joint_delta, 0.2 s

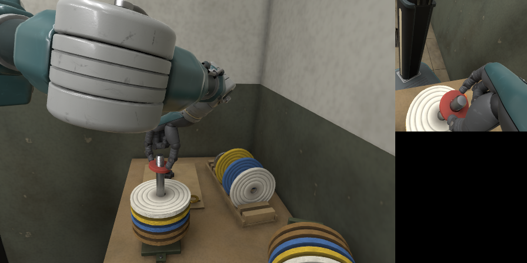R joints 82 72 -96 114 121 -79 -76, 337 -211 243, -16 -8 -98, -43 90 0, 26, tips 15 20 124, 15 76 125, 7 45 64, -10 42 58, -22 41 52. Torso joints 777. Base. Camera 135 -718 527, 48 80 -36, 86 -50 4

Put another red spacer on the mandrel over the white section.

R466424472415503460526485t500505500i501492500m500500500r500500500l501500501 B500500500
